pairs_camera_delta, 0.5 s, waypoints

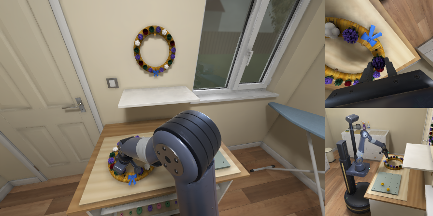R -216 331 586, -33 76 57, -34 47 -82, 35. Base. Head -10 30. Camera 691, 0 -87 -50

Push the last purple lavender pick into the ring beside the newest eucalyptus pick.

position x=+1 y=+10 z=+8 rotation rx=+0.9 ry=-1.3 rz=+2.1 grip=-33 | base forward=+0 left=+0 turn_left=+0.0
